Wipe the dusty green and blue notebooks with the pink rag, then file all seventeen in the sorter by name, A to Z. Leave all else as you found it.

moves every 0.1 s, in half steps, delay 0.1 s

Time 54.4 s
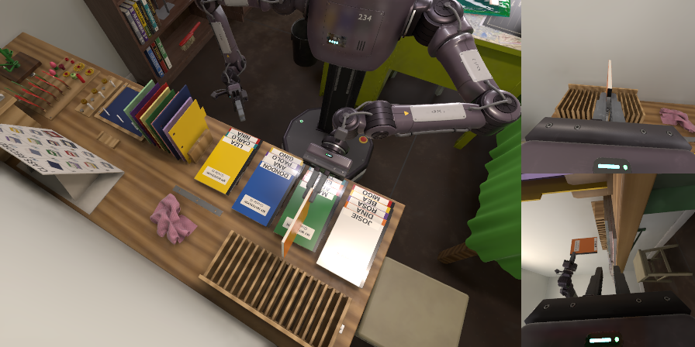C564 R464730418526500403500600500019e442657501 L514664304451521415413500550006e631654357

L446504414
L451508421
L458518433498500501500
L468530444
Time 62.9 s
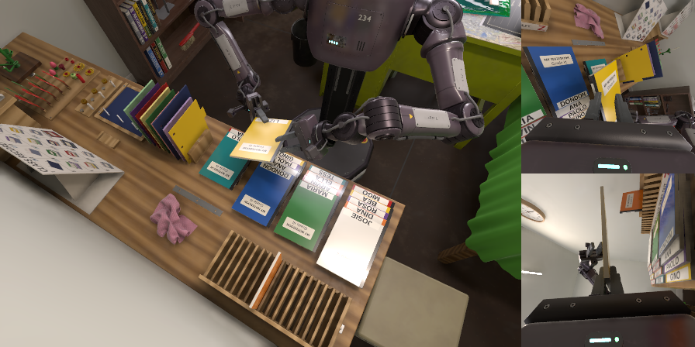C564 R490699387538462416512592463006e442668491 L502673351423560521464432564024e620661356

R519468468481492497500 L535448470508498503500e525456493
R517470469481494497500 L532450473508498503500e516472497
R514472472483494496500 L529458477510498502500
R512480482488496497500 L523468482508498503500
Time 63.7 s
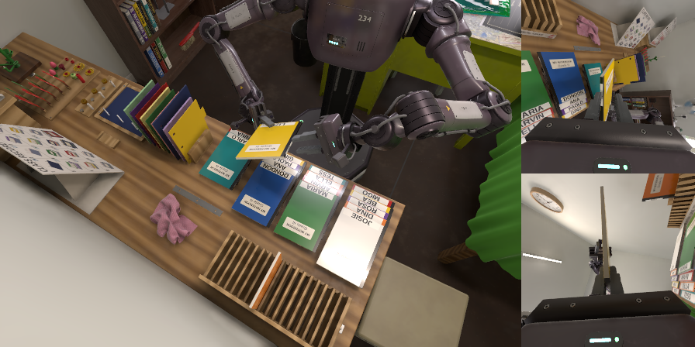C564 R494691378542447426518585450006e444677482 L510660343421556524465426557024e626652355

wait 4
L501500502
hold
hold
hold
L498506501503502507500
L495514498507504512500
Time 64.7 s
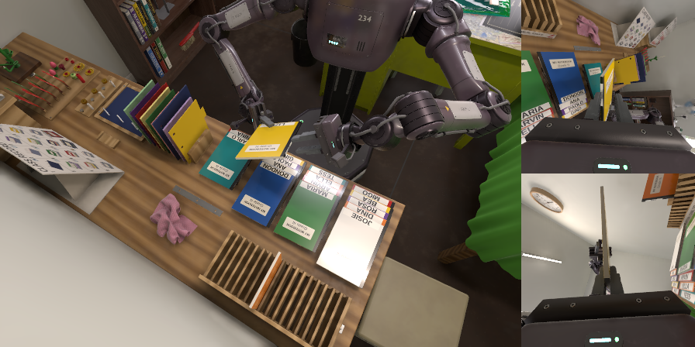C564 R494691378542447426518585450006e444677482 L510660343421555525466425557024e626653356

L490524496512508519500
L483528496514510522500
L474528505510506518500
L466522512504502509476
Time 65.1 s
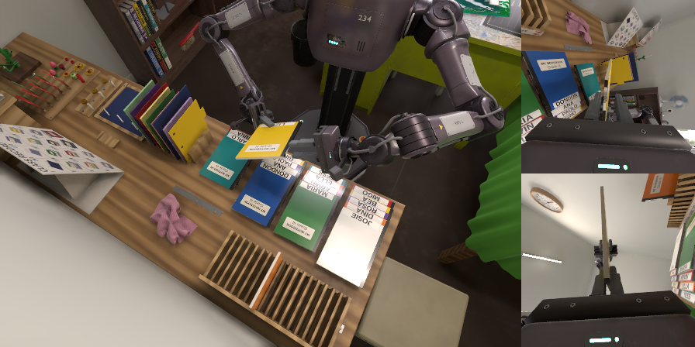C564 R494691378542447426518585450006e444677482 L506666342416542534479417551024e625661357

L470516515
L477510512
L490504507500500500500
hold
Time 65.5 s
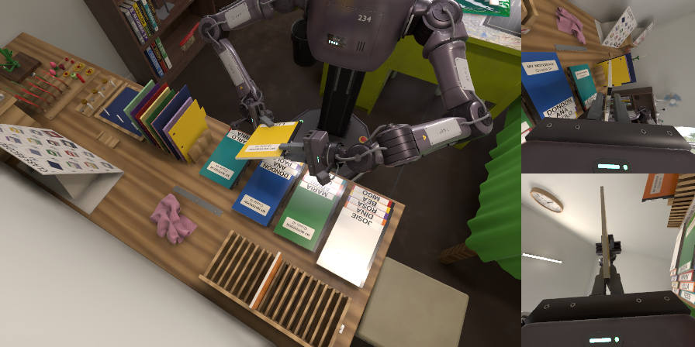C564 R494691378542447426518585450007e444677483 L500670344415539535482416551007e622663357

hold
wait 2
R503498501500500500513
hold
hold
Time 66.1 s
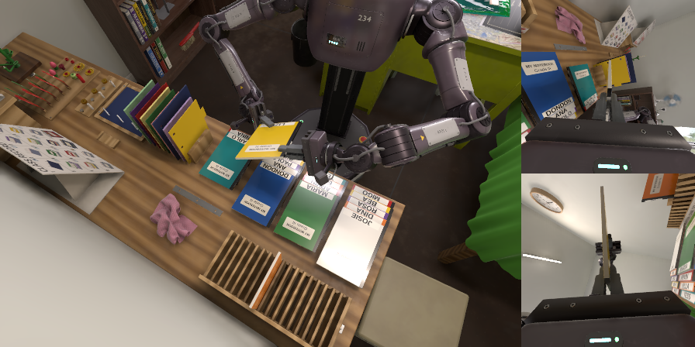C564 R494691378541447426518585450006e444677483 L500670344415539535482416550006e622663357

hold
hold
hold
R504500505 L504496500
R509508520 L510490487498498501500
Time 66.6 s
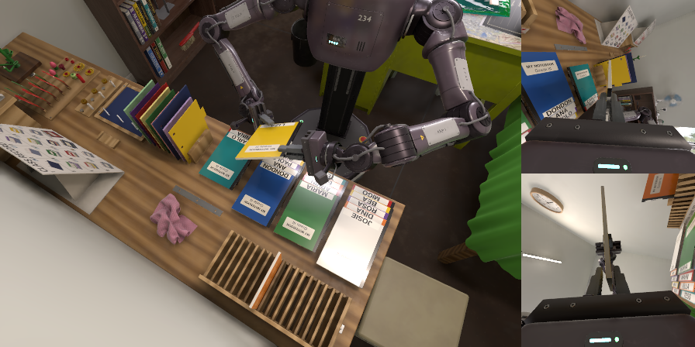C564 R494691378541447426518585450019e444677483 L500670344415540535482416551006e622663357

R512518538 L517484473491492499500
R511530556503500501500 L516486471484486498500
R505540568507502501500 L512492471474480496500
R483548562514506503500 L508496477472478495500
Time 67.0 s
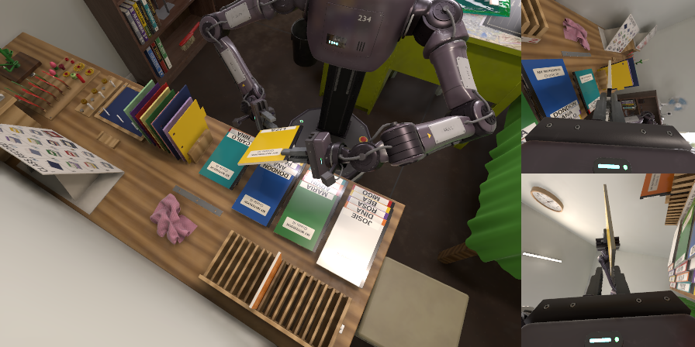C564 R496695386541448425518585451019e444677486 L502668339414542527478419555006e624661357

R461552551519508505500 L508498477474478496500
R452552545523510508500 L509498475474478496500
R448552542525510507500 L509498475474478496500
R448552542524510505500 L510496476472478497500
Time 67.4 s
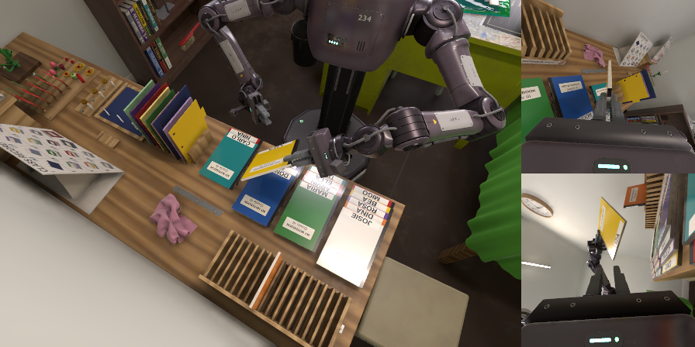C564 R489707398538461416512592462019e443671493 L504668333413549502464434566006e629660357

R447552544524510505500 L510496476472478497500
R447552544525510507500 L511496476472478497500
R447552544525510507500 L511496476474478496500
R447554544525510507500 L511494476474478496500
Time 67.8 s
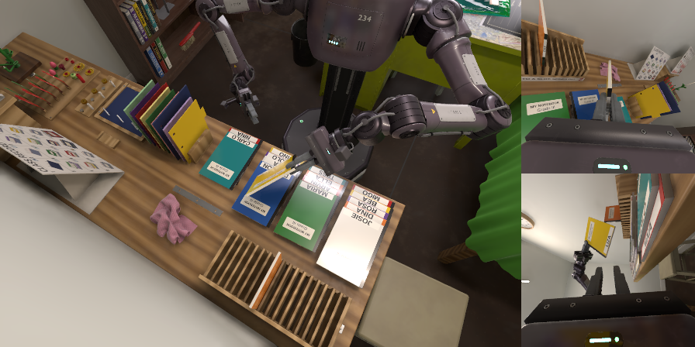C564 R477718407533479408506598480019e442664498 L505667328416550477450450571006e632659358

R451552543524510505500 L512494477472478497500
R460540534519508505500 L512494477472478497500
R473526524512506503500 L513494475474478496500
R486514513507504501500 L512492477474478496500
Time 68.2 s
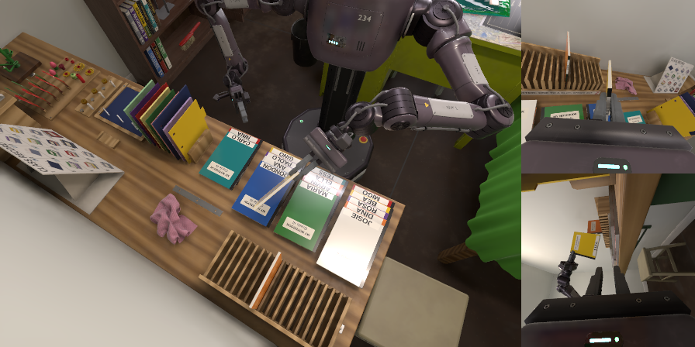C564 R465730417527498404500600498019e442659501 L508666321426544450435469569006e632658357

L512492477472478495500
L512492477472478497500
L515492479472478497500
L515492479472478497500
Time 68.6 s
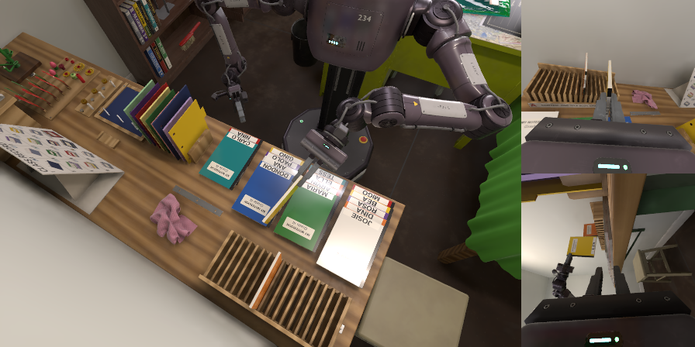C564 R464732418525500403500600500019e442659501 L509665316436536432424484563006e630658357

L514490481474480496500
L511492485479484496500
L509494490484488498500
L507496495
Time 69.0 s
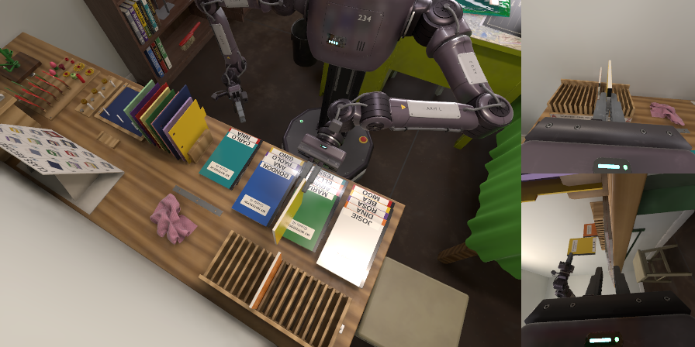C564 R464731418525500403500600500019e442659501 L512664311450523417414499551006e629654356

L504496500498498501500
hold
hold
L490498482498500501500
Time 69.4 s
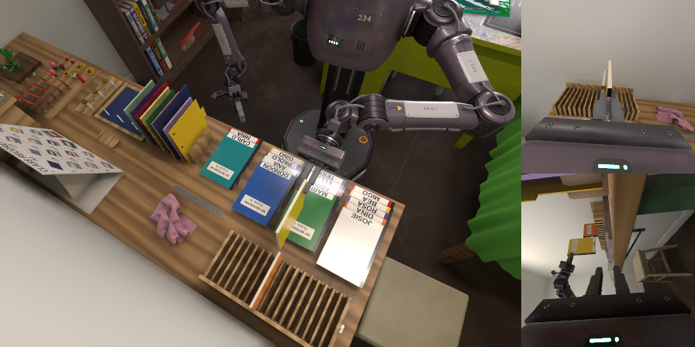C564 R464731418525500403500600500019e442659501 L512664311451521415413500550006e629654356

L476500460
L460502437
L448504420
L447506416498500501500
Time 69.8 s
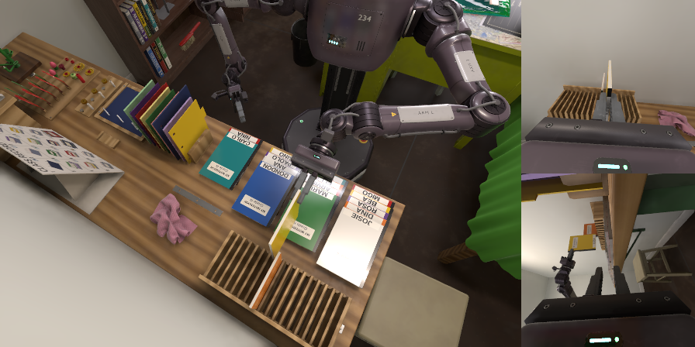C564 R464731418525500403500600500019e442659501 L505665300451521415413500550006e620652355

L451508421
L460520432
L469530443496500502500
L476538454
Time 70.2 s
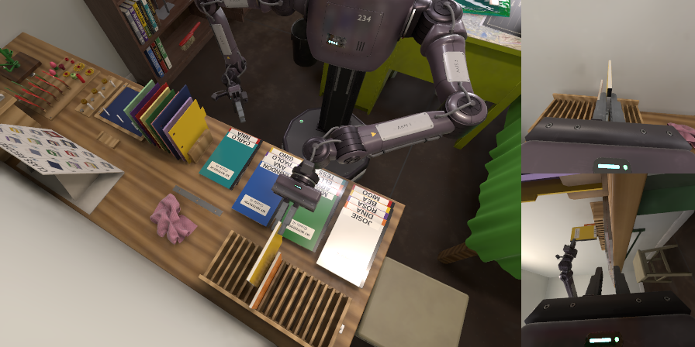C564 R464731418525500403500600500019e442658501 L494669283452520415413500549006e607651355

L482544462
L491552478
L497556493
L502554499
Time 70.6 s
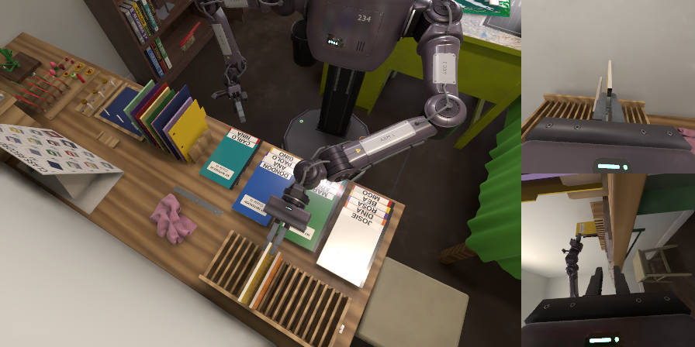C564 R464731418525500403500600500019e442658501 L490679276452519415413501549006e600655356

L503548501501500502510
L503538501502500499504
L503522501502500499500
L503510501
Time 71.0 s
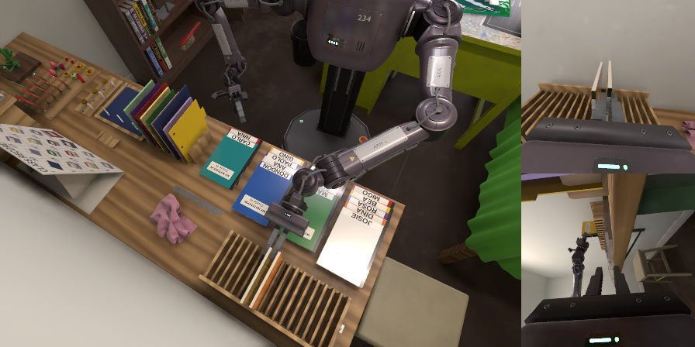C564 R464731418525500403500600500019e442658501 L490689276452520415413500549006e599658357

hold
hold
hold
hold
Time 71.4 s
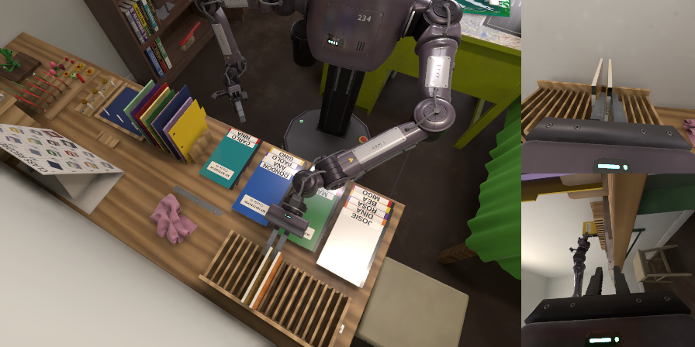C564 R464731418525500403500600500019e442658501 L490690276452520415413500550010e598659357

hold
hold
hold
L504496500
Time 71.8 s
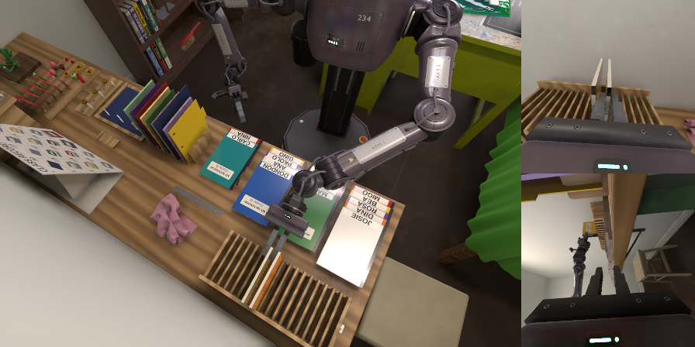C564 R464731418526500403500600500019e442658501 L490690276452520415413500550010e598659357

hold
hold
hold
L512492517
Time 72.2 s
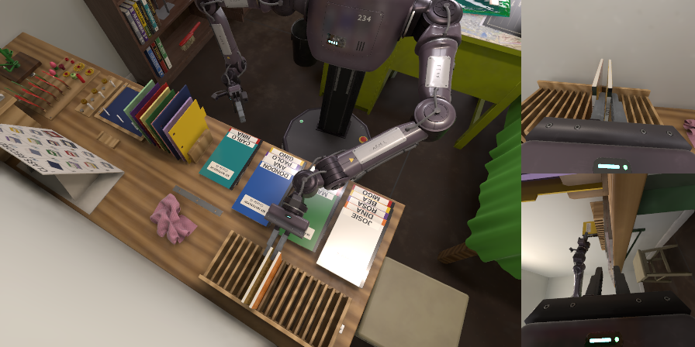C564 R464731418526500403500600500019e442658501 L490690276452520415413500550010e599658357

L519488535500502500514
L520488557504504498500
L512496573507506497500
L486510584512512497500
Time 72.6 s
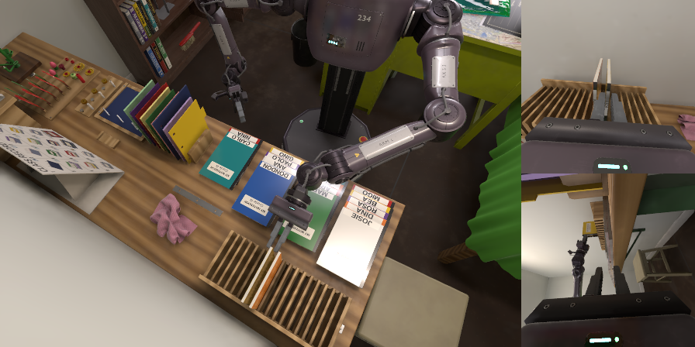C564 R464731418526500403500600500019e442658501 L493688285450522416414500551020e607657355

L463526587517518495500
L451532590521522493500
L450532591521522493500
R503498501 L452534592521522493500
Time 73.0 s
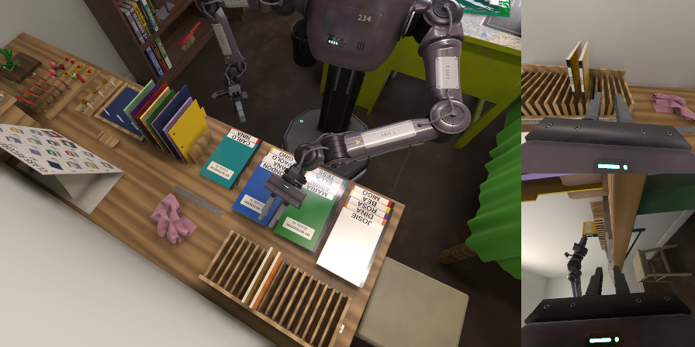C564 R464731418526500403500600500019e442659501 L485694304440535428422495562024e606661356

L452532592521522493500
L452532592521522493500
L453532594521522493500
L455532593521520493500
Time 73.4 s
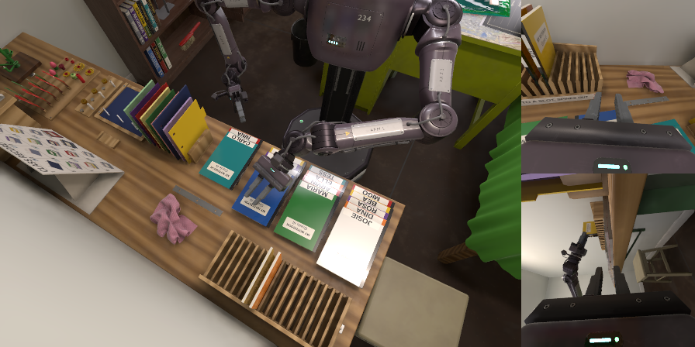C564 R464731418525500403500600500019e442658501 L474702325432549445433489573024e599665359

L454530591521520493500
L452532592521522493500
L453530594521522493500
L455530593521522493500
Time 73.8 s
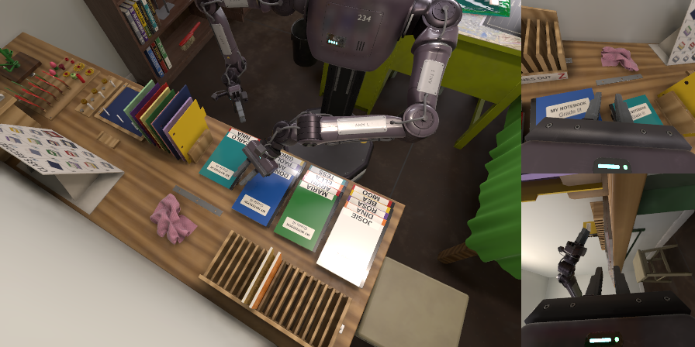C564 R464731418525500403500600500019e442658501 L463709345427560465445480581024e589669363

L457528592519522494500
L457528592519522494500
L458528590519520494500
L468522572517516495500
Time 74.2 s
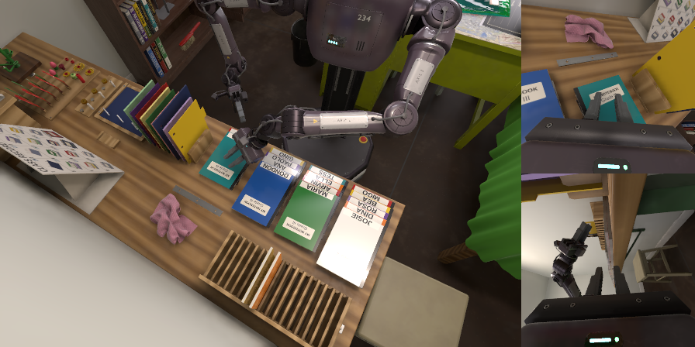C564 R464731418525500403500600500019e442658501 L454715363427566485456471585024e581670367

L480514550511512495500
L491504525506506498500
hold
hold
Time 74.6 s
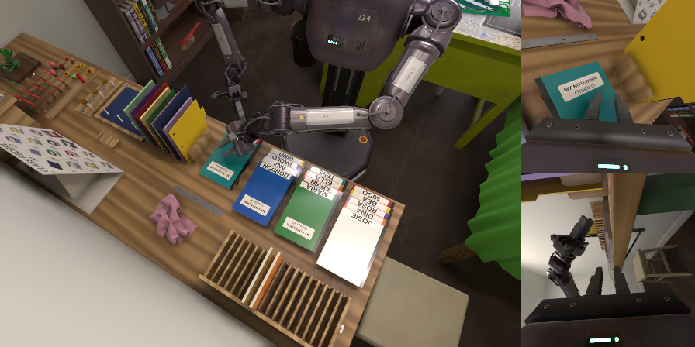C564 R464731418525500403500600500019e442658501 L448719375428570497462464585024e574671371

hold
R506498493 L503528501
R508500483 L504556500
R512500471500498500500 L504550500
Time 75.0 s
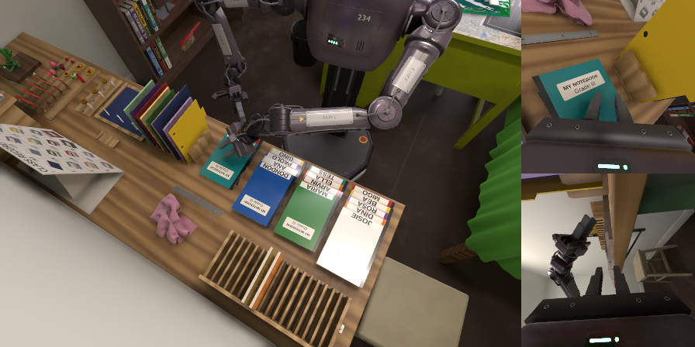C564 R464732416525500403500600500019e442659501 L448725375428570498462464585024e574673373

R513502464 L505524502
R513502469 L511508515
R510500478 L522506532
L533506553500500500500
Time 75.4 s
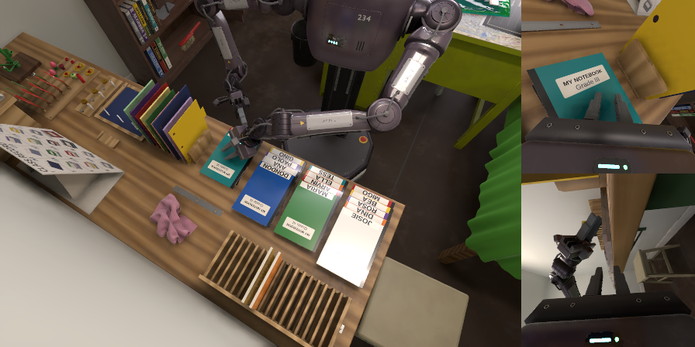C564 R467732409526500404500600500019e442661500 L450728378428569497462464585024e576675372

R503498497501500502480 L541506565
R503498497 L538506560
R502498495500500500500 L528506545
L516506523
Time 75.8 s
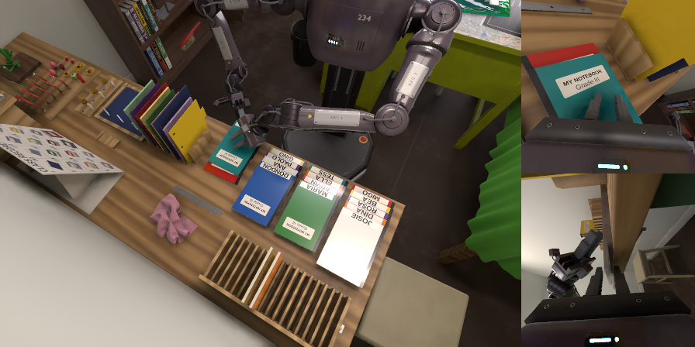C564 R467732408526500404500600500019e442661500 L457728389427569497463464586024e581679371

R502500499 L508506509
hold
hold
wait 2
R502492499 L506490504
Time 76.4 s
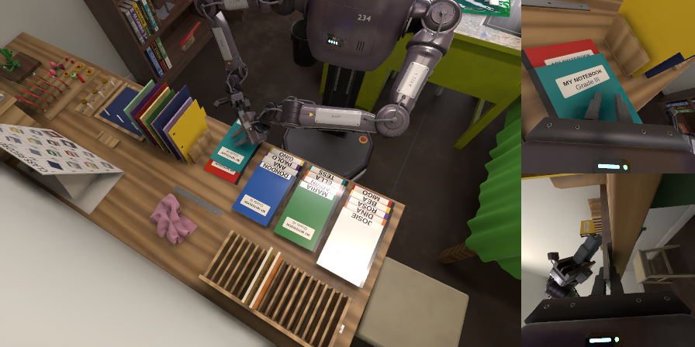C564 R467732408526500404500600500007e442661499 L457728390427569497463464586024e582679371

R502484499 L505472502
R504470500 L508448492506502499500
R506460499 L515436485512502502500
R511454495496498500500 L529436470516502502500
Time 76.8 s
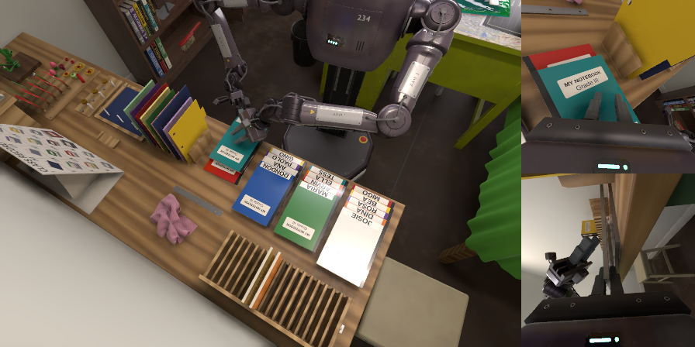C564 R467727408526501403500600501006e442656501 L459719389427569501463460584024e583676369

R520454491491498499500 L541444459519502503500
R530456485488496498500 L554448449519502503500
R540458481488494497500 L566448446516500502500
R545462479486494497500 L572444443516500502500
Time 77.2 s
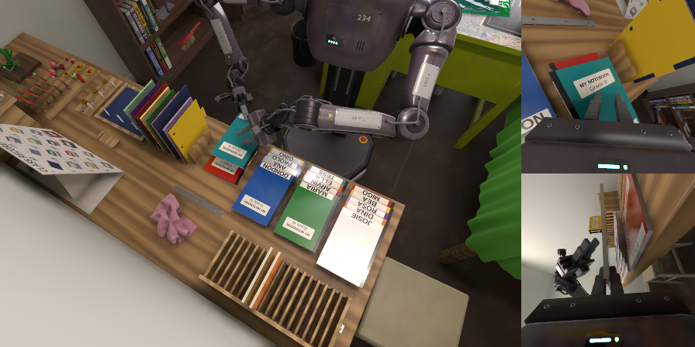C564 R473718404529493405502600494006e441654501 L470707378426567510465449578024e594674363

R546464476484494498500 L574442445513500501500
R543464473483494496500 L572440445512498502500
R540462472483492496500 L570438444512498502500
R536462472481492497500e498524479 L566436446512498502500
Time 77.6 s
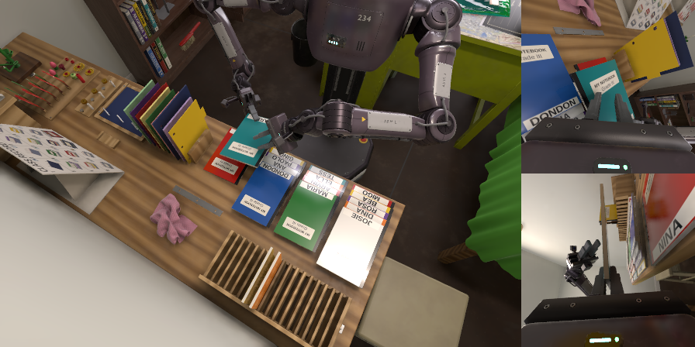C564 R482710398534481408505598482006e441659499 L485694365425565516465441573024e608670359

R531466471481494497500 L561436450512498502500
R528466469481494497500 L555436455510498502500
R526466469483492496500 L549438457510498502500
R522466469481492495500 L544440462510498502500
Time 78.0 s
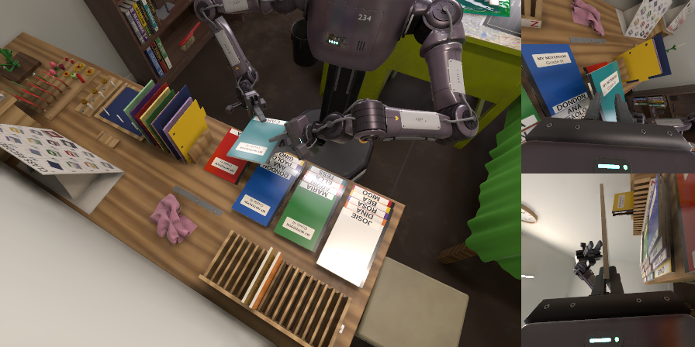C564 R488703391538469413509595470006e442665494 L497680355424562520464435567024e617664357

R516466467481492495500 L540442466508496503500
R516466467481492497500 L537446469507496501500e524466494
R517466469481492497500 L535446470508498503500e524462494
R518470471481492495500 L534450473508498503500e520466496
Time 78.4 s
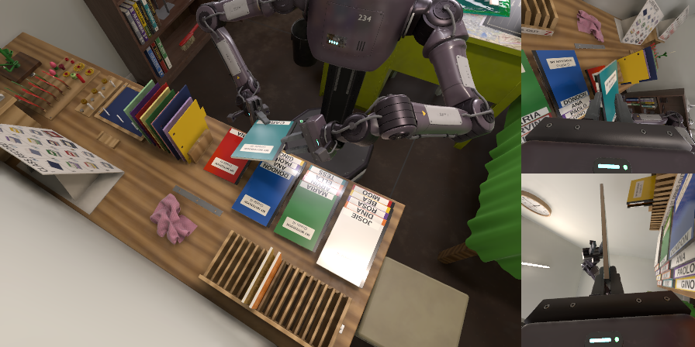C564 R492696384542455421514589457006e443672488 L505668347422559521464430562024e623657356

R515474474483494496500 L532456478510498502500e519470498
R511478480488496498500 L523468484508498503500e517476499
R508486488493498499500 L514480492505500502500
L507490497503500501500
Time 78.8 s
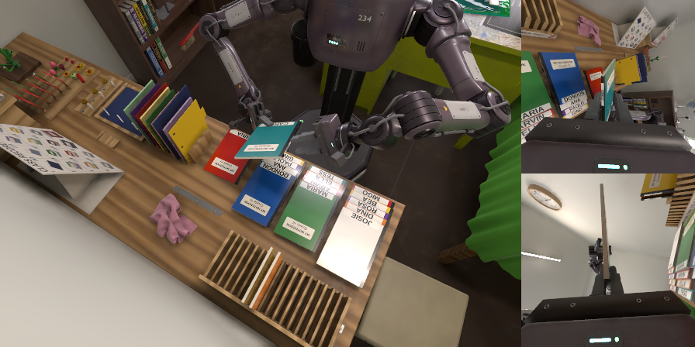C564 R494692379544447427518585450006e444677484 L510661343421556524465426557024e626652355

R501496502 L503496501
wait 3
R503498501
hold
L501500502
hold
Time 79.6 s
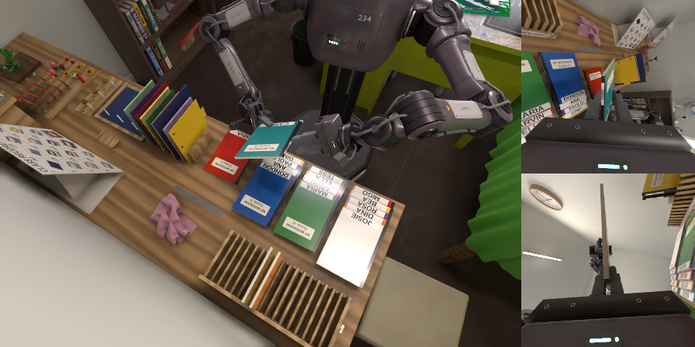C564 R494691379544447427518584449006e444677484 L510661343421556524465426557024e626652355

hold
hold
L498506501505504507500
L493514499507506512500
L486524497512508519500
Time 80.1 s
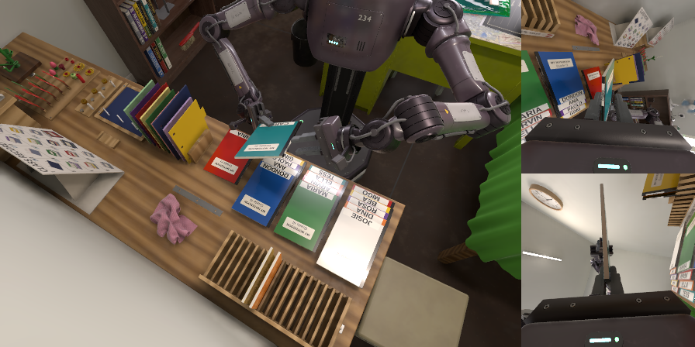C564 R494691379544447427518584449006e444677484 L510662343420553527468423556024e626653355

L480528498514510522500
L471528504509508516500
L464522513506504508476
L468514518
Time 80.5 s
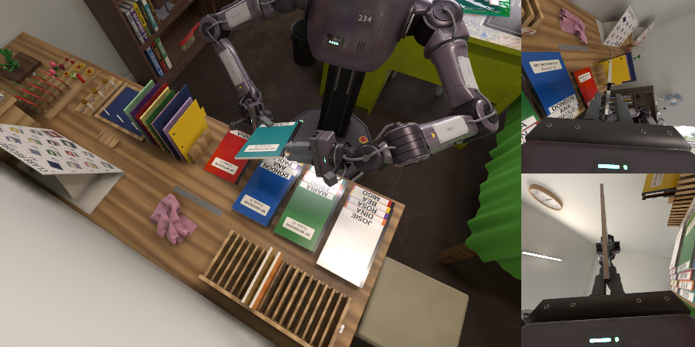C564 R494691379544447427518585450006e444677484 L504668342416540536481416551024e624660356

L477510512
L490504507
hold
hold
